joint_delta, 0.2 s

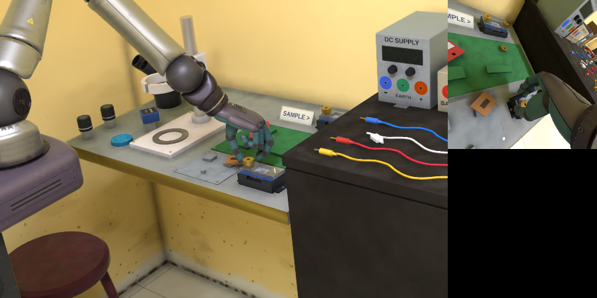R joints -19 53 -43 113 129 8 -80, 513 -181 49, 0 0 -100, 65 -76 0, 26, tips 14 26 125, 24 66 125, 6 66 125, -10 40 66, -22 39 60. Torso joints 668. Camera -593 -1151 742, 66 63 -41, 64 -76 -13

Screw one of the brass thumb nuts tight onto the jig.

R465506467534526528492498t501502500i500500500m500500500r500500500l501501499
